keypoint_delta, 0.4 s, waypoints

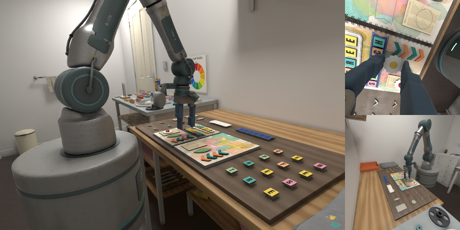R 19 244 817, -10 99 -4, -87 -11 -48, 43. Camera 319, -2 23 97, 100 7 0

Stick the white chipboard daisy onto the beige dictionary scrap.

R510507402501500498509502502
